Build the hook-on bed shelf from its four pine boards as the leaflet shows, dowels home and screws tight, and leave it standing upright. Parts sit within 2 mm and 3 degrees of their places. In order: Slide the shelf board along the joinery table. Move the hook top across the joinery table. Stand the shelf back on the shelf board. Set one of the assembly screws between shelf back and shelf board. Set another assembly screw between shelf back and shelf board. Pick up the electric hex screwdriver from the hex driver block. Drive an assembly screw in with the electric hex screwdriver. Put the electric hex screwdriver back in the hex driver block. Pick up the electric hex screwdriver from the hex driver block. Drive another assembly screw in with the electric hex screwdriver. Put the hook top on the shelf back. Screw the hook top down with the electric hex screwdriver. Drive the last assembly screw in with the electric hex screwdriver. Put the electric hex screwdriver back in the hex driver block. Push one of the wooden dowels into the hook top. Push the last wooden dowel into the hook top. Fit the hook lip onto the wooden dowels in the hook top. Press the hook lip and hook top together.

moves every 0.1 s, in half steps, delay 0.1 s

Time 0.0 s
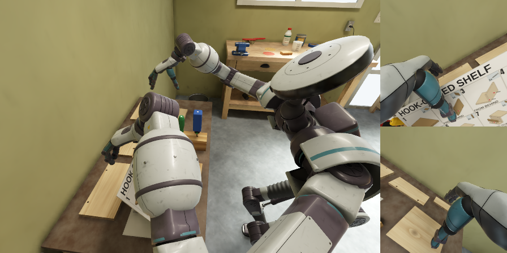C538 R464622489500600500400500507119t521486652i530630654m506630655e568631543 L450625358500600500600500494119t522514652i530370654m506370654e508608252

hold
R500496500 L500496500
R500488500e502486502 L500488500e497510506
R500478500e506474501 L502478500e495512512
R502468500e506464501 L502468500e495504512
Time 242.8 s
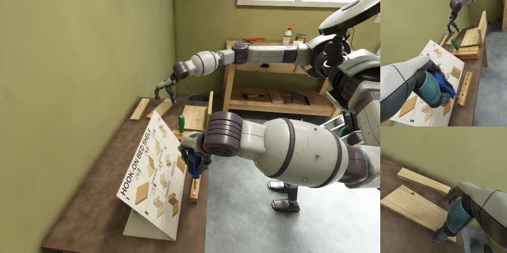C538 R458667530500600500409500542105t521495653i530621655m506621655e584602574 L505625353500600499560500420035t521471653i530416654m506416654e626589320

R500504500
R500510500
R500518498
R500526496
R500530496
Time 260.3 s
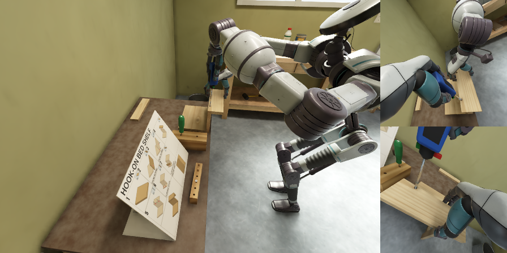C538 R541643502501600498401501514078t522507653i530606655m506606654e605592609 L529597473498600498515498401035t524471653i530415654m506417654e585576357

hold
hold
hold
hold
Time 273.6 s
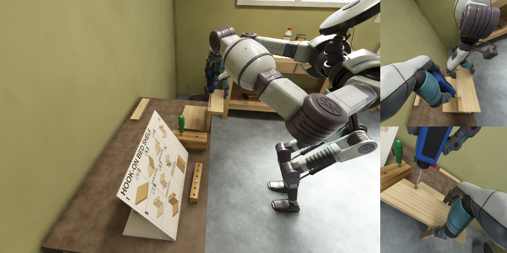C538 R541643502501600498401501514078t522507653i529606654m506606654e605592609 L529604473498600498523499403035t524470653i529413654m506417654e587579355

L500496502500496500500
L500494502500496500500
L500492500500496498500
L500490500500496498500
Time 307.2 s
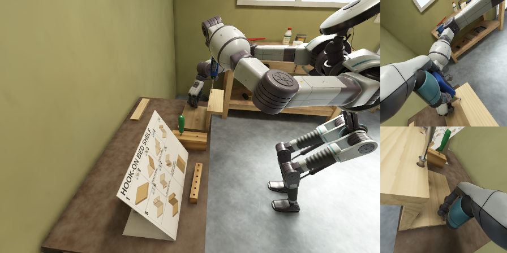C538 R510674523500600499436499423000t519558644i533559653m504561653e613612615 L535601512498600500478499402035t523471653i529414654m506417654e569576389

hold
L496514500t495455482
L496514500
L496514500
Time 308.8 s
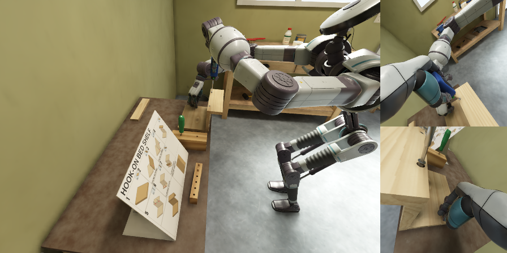C538 R510674523500600499436499423000t519558644i533559653m504561653e613612615 L535603512498600500479499402035t523471653i529413654m506417654e569576389

L496516500
L496518500
hold
Lt492455482i501533488
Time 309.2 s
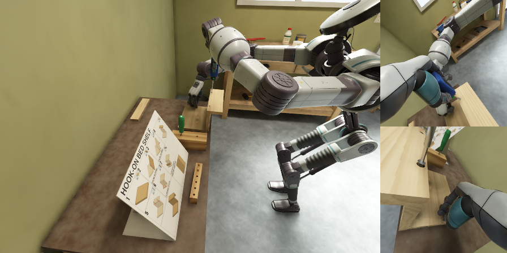C538 R510674523500600499436499423000t519558644i533559653m504561653e613612615 L535603512498600500479499402035t523471653i529413654m506417654e569576389

L496518500
hold
hold
L496518500
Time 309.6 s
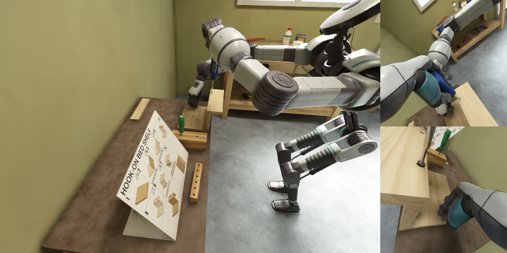C538 R510674523500600499436499423000t519558644i533559653m504561653e613612615 L535603512498600500479499402035t522471653i531413654m507417654e569577389

hold
Rm499506503
hold
hold
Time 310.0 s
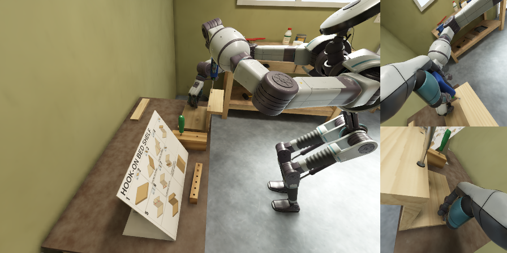C538 R510674523500600499436499423000t519558644i533559653m504561653e613612615 L535603512498600500479499402035t523471653i531413654m507417654e569577389

hold
hold
hold
hold
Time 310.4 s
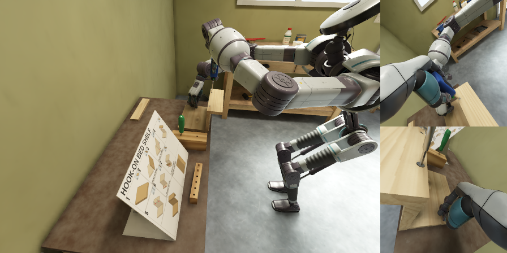C538 R510674523500600499436499423000t519558644i533559653m504561653e613612615 L535604512498600500479499402035t523471653i531413654m507417654e569577389

hold
hold
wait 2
Lt488455482
hold
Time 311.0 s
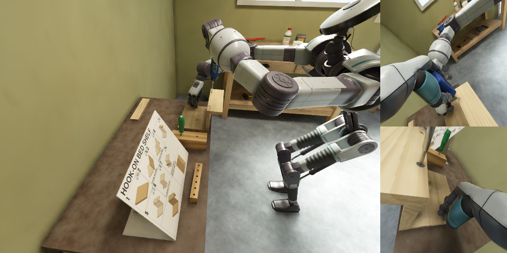C538 R510674523500600499436499423000t519558644i533559653m504561653e613612615 L535604512498600500480499402035t525471653i531413654m507418654e569577388

hold
hold
hold
L498510500500508500500
L498508500500504500500
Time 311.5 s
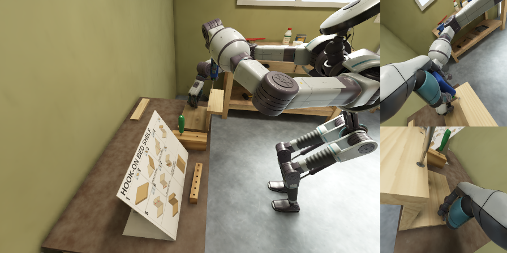C538 R510674523500600499436499423000t519558644i533559653m504561653e613612615 L535604512498600500480499402035t525471653i531413654m507418654e569577388

L498506502498502498500
L496504502498500498500e500494502
L496502502500498500500e502492498
L498500500500496500500e502492498
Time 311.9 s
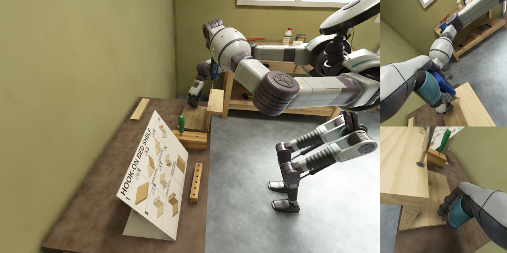C538 R510674523500600499436499423000t519558645i533559653m504561653e613612615 L535604512498600499485499401035t523471653i531413654m507418654e569576388

L498498500500496500500
L498496500500496500500
L498494500500496500500
L498492500500496500500
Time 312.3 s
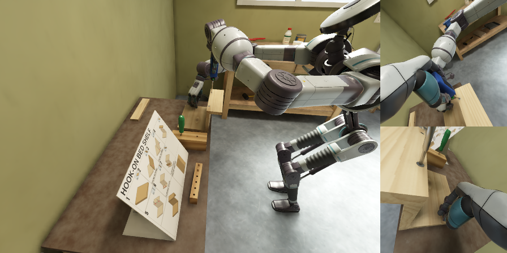C538 R510674523500600499436499423000t519558645i533559653m504561653e613611615 L535604512498600499493499400036t520471653i532413654m507416654e570574386

L498492500500496500500
L498490500500496500500
L498488500500496500500i497531489m500514495
L500486500500496500500t498456483
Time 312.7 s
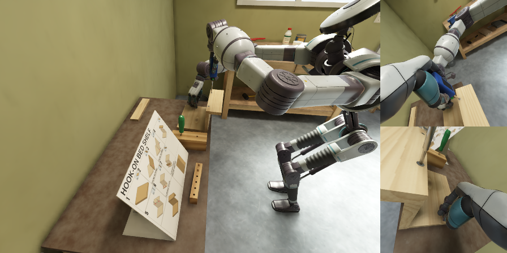C538 R510674523500600499436499423000t519558645i533560653m504561653e613611615 L535604512499600499501499400035t516470653i533415654m507415655e571573384

L500484502500496500500
L500484502500496500500t514455483i498529490m500517494
L498498502500496500500t523456484i498525490m499520493
Ri501505502 Lt525456485
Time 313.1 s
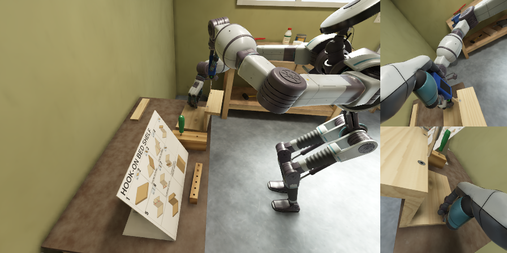C538 R510674523500600499436499423000t517550648i533562654m504563654e613611615 L535601512499600499505499400033t506469651i531418654m507412655e571571384

Rt502514496i499493498m500498499 L496502498500498500500
Rt505532487i497482491m501492496 Lt513454482i499530489m501516494
Rt507539480i497476486m501489493 Lt508453482m501513495
Rt505528486i501482489m501492496
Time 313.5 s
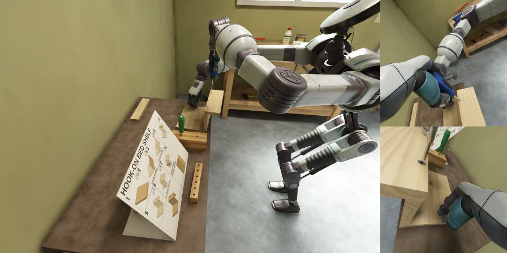C538 R510674523500600499436499423000t515555647i527559653m503562653e613611615 L535601512498600499507499400035t519471653i529415655m506416654e571571384

Rt507521490i504485493m501494498 L496500502
Rt506516492i506489495m501495498
R500512504t503497500i507504502m499508503 L498494500t507454482
R500506504t499466505i506534506m498536507 L498484500
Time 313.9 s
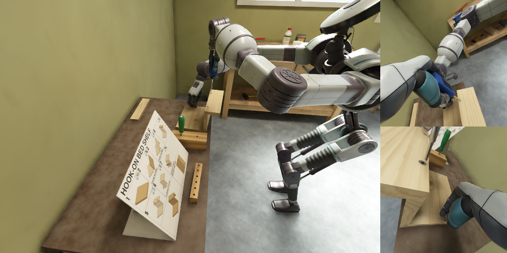C538 R510674523500600499436499423000t516557646i531558653m503563653e613611615 L535601512498600499507499400035t517471653i529415655m506416654e571571384

R500490502t498441505i503561504m498553506 L498468500
R500472500t501440503i501557502m500556502 L498454498t507454482
R500448500t504463499i498538495m502537496 L492446481
R500422500t504486499i496514498m504516496e496462504 L488446457500502498500e512478481
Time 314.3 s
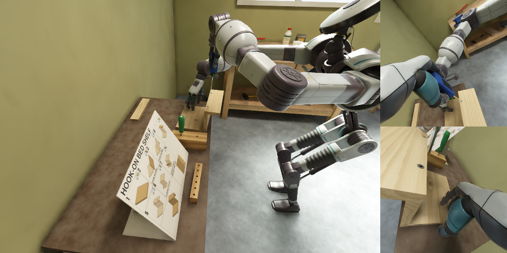C538 R510670523500600499436500423096t516500652i535616657m502617658e613609616 L534594512498600499507499400035t516471653i529415655m506415654e572568384

R502408498i497504499m503503498e494454505 L483460425500506498500t507454482i500530489m501515495e518492458
R505404493500504500500t501501501i498498501m502498500e496454504 L477476402500508500500e523506444
R513410485500516500500t501501501i499497500e501454506 L472490390500508500500e529516439
R522412474500526498500i499498500m500497500 L470494392500506498500e527514441
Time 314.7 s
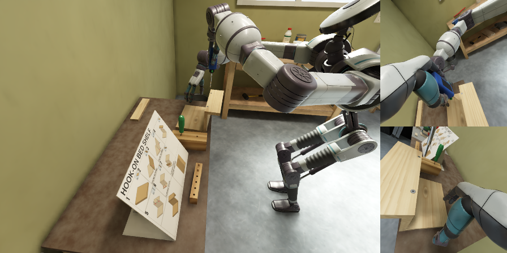C538 R511651523500600499434499425110t519493652i531623655m505624655e613599617 L530587495499600499502499400035t513470652i530415654m506414655e577568373

R531422467500534498500t501501501 L473502394500508498500e527522443
R535428465500536500500 L473510394500508498500e527522447
R535436465500538500500 L473522394498508498500e528524449
R535442465502538500500t502501500i499499499m501499499 L473532396498506498500e526526454
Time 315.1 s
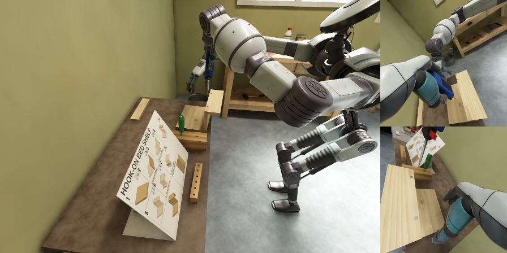C538 R516636517500600499420500440107t520494653i531621655m505622655e613591618 L525587476499600500497500400035t512470652i530415654m507414655e581572364

R535448463502538500500 L473538402500506498500e526524456
R535458463500538498500t501501500e487486489 L473546404498508498500e526528458
R535466463500538498500e480470478 L476550406498508500500e527530461
R535474461502536500500e477460472 L476552410500506500500e525526464
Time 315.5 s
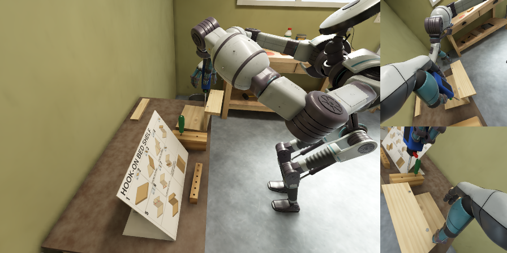C538 R524625509500600499406500465105t521495653i530620654m506620654e611585616 L520596454501600500492500400035t512470652i530416654m507414655e587578354

R537486461502536500500e473470468 L476558414500506498500e523528470
R535494461500538498500e471482464 L477556424498506500500e518524476
R533500465500538498500e466480457 L477556448498504500500e511522487
R533506465502536500500 L479552470e505520493
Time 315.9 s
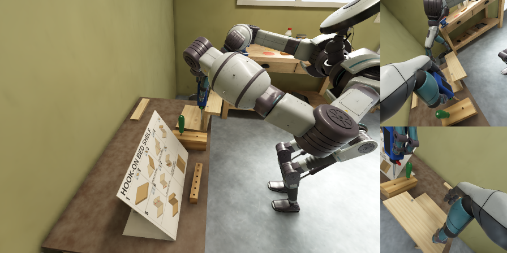C538 R531621501500600499400500493105t521495653i530620654m506621654e606579609 L515608436501600500487501401035t512470652i530416654m507414655e592584347

R533520465502534500500 L483548487e500518500
R529536469502530498500 L486538497e496514504
R518546480502520498500 L490526503e496508504
R507548493 L494514503
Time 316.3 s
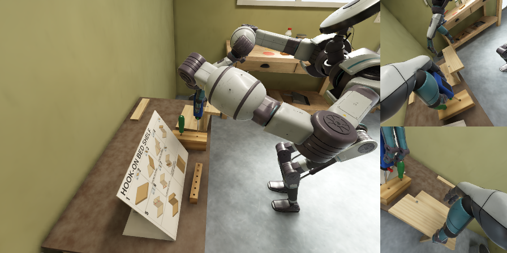C538 R538625494500600499402500518105t521495653i530620654m506621654e599577601 L511618432501600500487500401035t512470652i530416654m507414655e592588347

R502540500
R502524500
R502510500
hold
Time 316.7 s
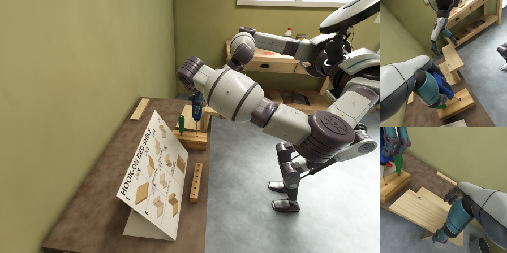C538 R538633494501600500402501522105t521495653i530620654m506621654e597581599 L510620432501600500487500401035t512470652i530416654m507414655e592589347

L500500500
hold
hold
hold
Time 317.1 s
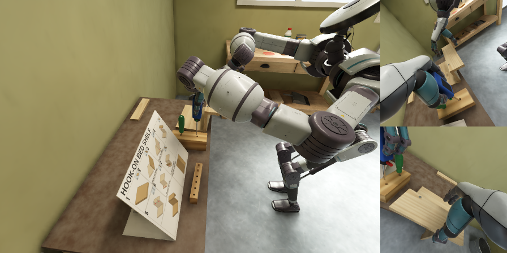C538 R538633494501600500402501521105t521495653i530620654m506621654e597581599 L510621432501600500487500401035t512470652i530416654m507414655e592589347

R500502500 L502498500
R500506500 L504502500502500500500
R502514500 L504506500504500500500
R502520500 L504510500504500502500
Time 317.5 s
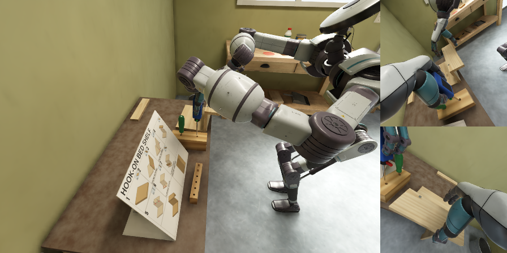C538 R538634494501600500402501521105t521495653i530620654m506621654e597582599 L511621432501600501487501401035t512470652i530416654m507414655e592589347

R500524500 L506514499504500502500
R500526500 L506514501504500502500
R500526500 L504512502
R500522500 L500510500
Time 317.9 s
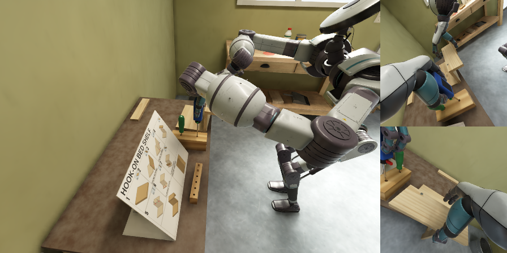C538 R539640493501600500402501521105t521495653i530620654m506621654e597585599 L512624432500600503487503401035t512470652i530416654m507414655e594591345

R500514500 L500510500
R502508500 L500508500
R502504500 L500504500
L500500500
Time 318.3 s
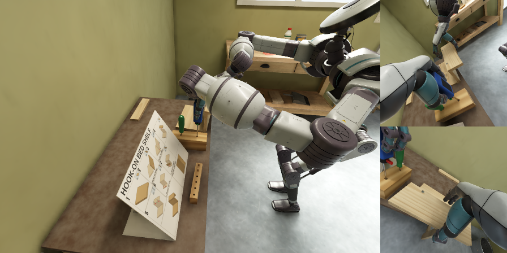C538 R539642493501600500402501521105t521495653i530620654m506621654e597587599 L511627432500600504487504401035t512470652i530416654m507414655e594592345

hold
hold
Rt500505500i500496500m500496500 L502502500
Rt500507500i500494500m500494500 L502508500
Ri500494500 L500518500
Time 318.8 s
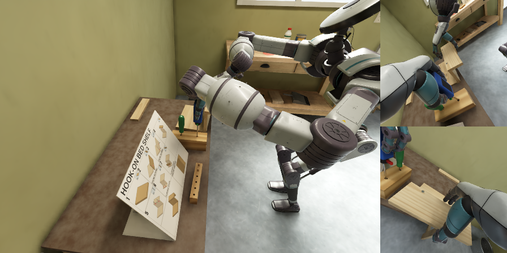C538 R539642493501600500402501521097t522499653i530617654m506617654e597587599 L512628432500600504487504401035t512470652i530416654m507414655e595593345

Rt500506500i500494500m500494500 L500526500
Rt500506500i500494500m500495500 L500534500e502508498
Rt500506500i500494500m500495500e500492502 L500538500e506508495
Rt500506500i500494500m500495500 L500534500e506510495
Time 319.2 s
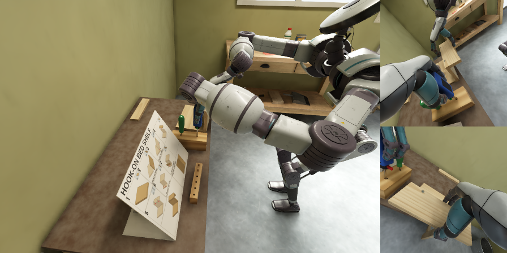C538 R539643493501600500402501521084t522506653i530610654m506611654e597587599 L511635432500600504487504401035t512470652i530416654m507414655e595595344

Rt500501500i500499500m500495500 L502528500e500510500
Rt500502500i500498500m500500501 L502518500e500508500
Rt501519500i500487500m500495500 L502512500e500506500
Rt502538496i500475499m500488499 L500508500e500502500
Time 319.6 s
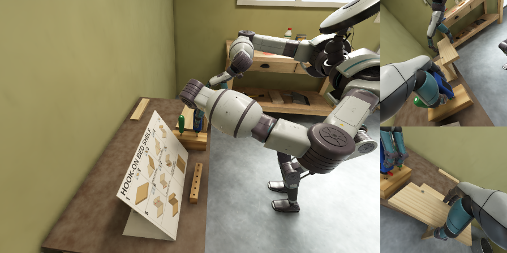C538 R539642493501600500402501521081t522508653i530609654m506610655e597586599 L511640432500600504487504401035t512470652i530416654m507414655e595597344

Rt503551490i500466496m500483497
hold
Rt503550489i499465495m500482497 L502498500
hold
hold
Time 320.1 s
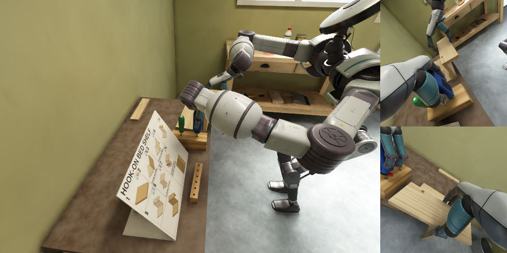C538 R539642493501600500402501521078t522510653i530608654m506609654e597586599 L511641432500600504487504401035t512470652i530416654m507414655e595597344

R500500502 L500500500t508465489i499522493m500512496
R502500504500498500500 Lt502488498i500508498m500504499
R503500506500496500500 Lt500501500i500499500m500500501
R505500508500494502500 Lm500499500
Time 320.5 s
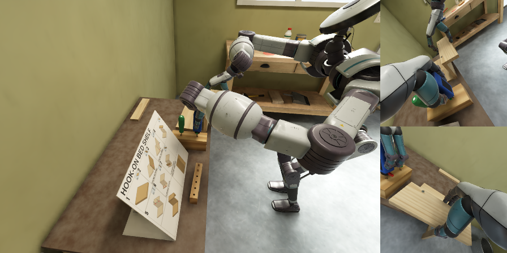C538 R539642494501600500402501520078t522510653i529608654m506609654e598586600 L511641432500600504487504401036t512471652i531415655m506413655e595597344

R507500509500492502500 Li500499500
R507500511500492500500 Lt500500499i500499500m500499500
R507500511500492500500 Lt500502500i500497500m500497500
R505500510500492500500 L500498500t504507500i500493500m500493500
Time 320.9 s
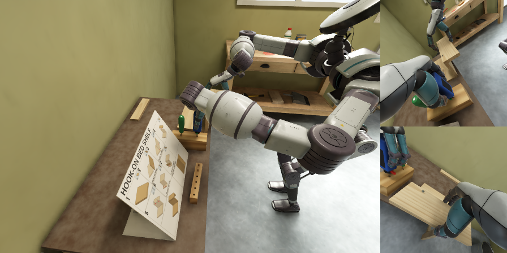C538 R540642495501600500401501516078t523510653i529608654m506609654e599586602 L512641432500600504487504401040t512473652i531413655m506411655e595597344

R503500508 L500492500t507509501i499491500m500491499
R503500506 L500486500t507509501i499490500m500491499
R502500504500498502500 L500474500t505504501i500495500m500495500
L500460502t503501500i500498500m499499500
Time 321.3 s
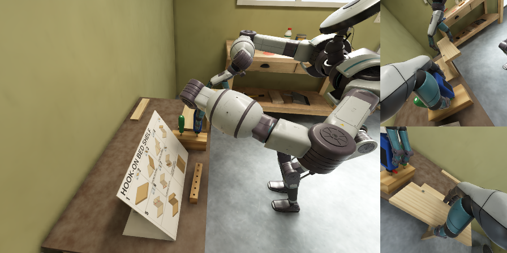C538 R541642496501600500401501513078t523510653i529608654m506608654e601587604 L512639432500600504487504401060t518482653i530403655m506401654e595597344

L500446502t502500500
L502440500e496474502
L506440499e498472500
L510446499t501500500e498478500
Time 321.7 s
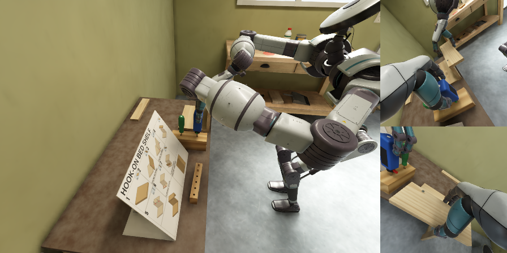C538 R541642496501600500401501512078t523510653i529608654m506608654e601587605 L512627432500600504487504401060t521482653i530402655m505401654e595593344

L510460499e502486498
Rt501549489i500465495 L506474499
L504488500
hold
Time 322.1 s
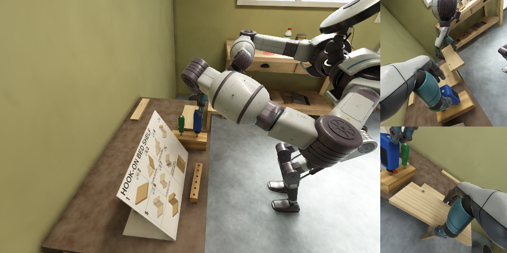C538 R541642496501600500401501512078t523510653i529608654m506608654e601587605 L513620432500600504487504401060t521482653i530402655m505401654e595590344

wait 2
Lt500501500i500498500m500501500
Lt500507501i498491501m500512496
Lt500518501i495480501m501535474
Lt500526500i493474499m503541451
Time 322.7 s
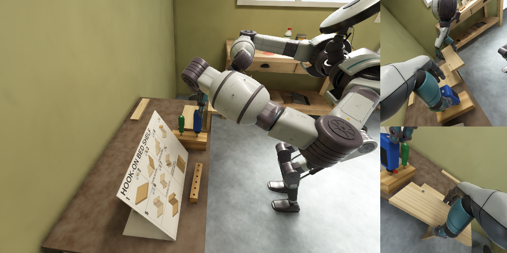C538 R541642496501600500401501512078t523510653i529608654m506608654e601587605 L514620432500600504487504401062t521484653i530399655m505404654e595590344

Rt500549489m501482497 Lt500524498i494480497m503527452
Li496489497m502511469
Lm500501486
Lm500501492
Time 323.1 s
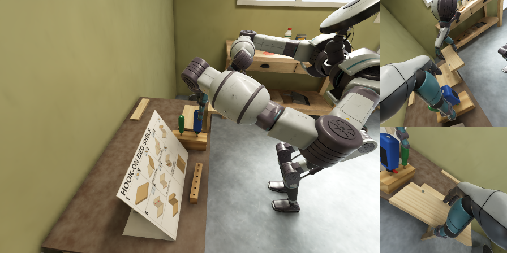C538 R541642496501600500401501513078t522510653i530608654m506608654e601587605 L514620432500600504487504401083t521513652i522373654m508445599e595590344

hold
Rt499526497i500482499m500491499 L500496500t500497501i500504502
Rt501500500i500499500m500499500 L500488500t500494501i500508502
Rt500499500i500501500m500501500 L500478496500498500500t500491501i500510501
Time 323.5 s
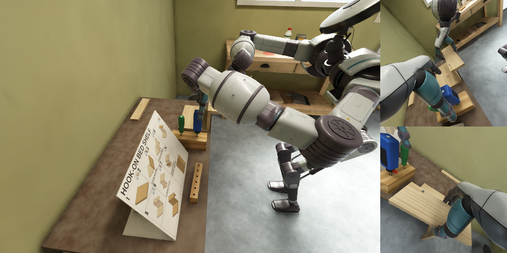C538 R541642496501600500401501513079t522509653i530608654m506609655e601587605 L514619432500600504487504401082t521512652i522374654m508446593e595589344

L499470486500492500500t500490500i500510500
Rt499501500i500501500m500501500 L497476466498482502500t500490500i500510500
Rt499500500i500501500m500501500 L495492444498472504500t500489500i500510500
Rt499497500i500505500m500505500 L494506428498466504500t500489500i500510500e552494451
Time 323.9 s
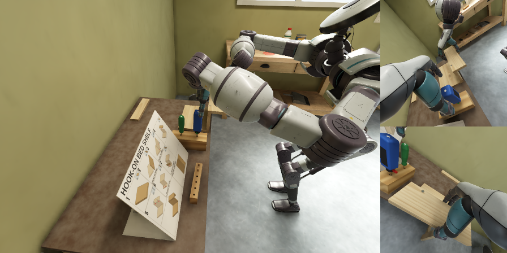C538 R541642497500600500401500512083t523507653i530610654m506610655e601587605 L513615429499600503493503400065t521501653i522386654m508446593e597588342

Rt499492500i500509500m500509500 L493512426498464504500t500490499i500511494e556496451
R500496500t499490500i500510500m500511500 L492512428496462504500t501490494i501511489e554496455
R498492500t500490500i500510500m500510500 L492512430497462506500t502489486i502510484
R500482500t500494500m500507500 L492510428497464506500t503489482i503509486
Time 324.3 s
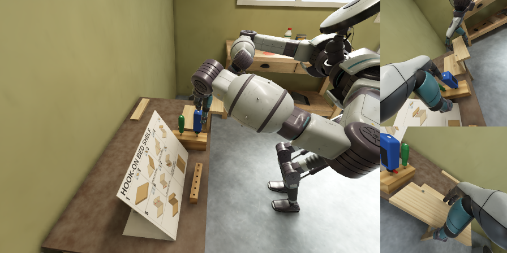C538 R541642496500600500401500512099t522500653i530619654m506619655e601587605 L512617413496600500519501402044t522487652i522401649m508446593e608587332

R500470500i500502500m500503500 L493512426497464506500i502509491
R500458500i500499500m500500499e500472496 L493512426496464504500t501494493i502509497
R500448500i500497500m500498500e500468496 L494512428496464504500t499493498i501510500
R500446500m500498500e502468500 L494510428497462506500t500490499i501505500
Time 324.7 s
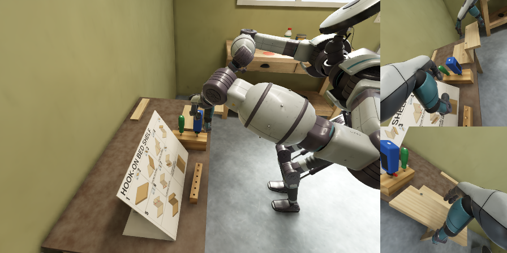C538 R541636497500600500401500512110t521494653i530624654m506625655e601584605 L510619398493600496545500411026t525476634i525413635m508446593e619588325

R500454500m500498500 L492512428497462506500t500492499i501505500
R500462500 L492510430497464506500t500494499i500503500
R500478500m500499500 L492514428496464504500t500499500
R498488500 L492512428496464504500t500499500
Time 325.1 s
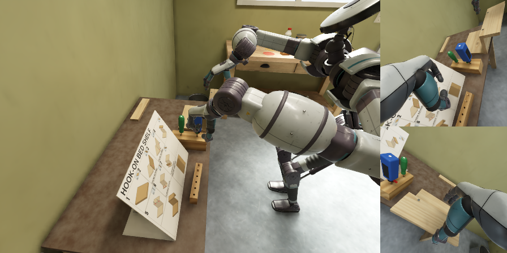C538 R541626497500600500401500512108t521494653i530622654m506622654e602578605 L508622380491599491570500429012t524465633i526420635m508446593e630587319

L492512430497464506500t500498500
L494512428495464507500t500500499i500502499
L494512428494464505500t500495498i501507497m500500497
L492512428496462504500t500499500i500499500m501500500
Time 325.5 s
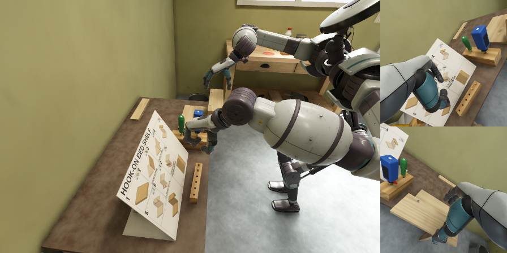C538 R541625497500600500401500512108t521494653i530622654m506622654e602578604 L506624365491599486587501450010t524464633i526422635m508446593e636588316

L490512431497462506500t500496499i500502499m500500499
L492512434495466507500t500501501i499496501m500500502
L493510440494470505500i500498501
L494506454496476502500
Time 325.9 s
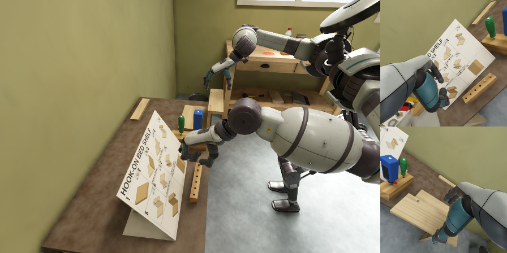C538 R541625497500600500401500512108t521494653i530622654m506622654e602578604 L505627350492598482597503474007t524462632i526422634m509446592e640588314

L495504470498484502500
L499502486498492502500
L499502494
hold
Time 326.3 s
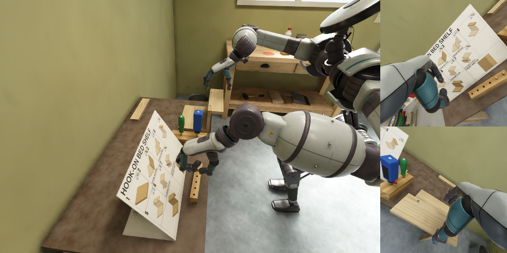C538 R541625497500600500401500512108t521494653i530622654m506622654e602578604 L504627344493598480599504484009t524463633i526421635m509446593e641589314

hold
hold
B499498500
B497494500
B493488499
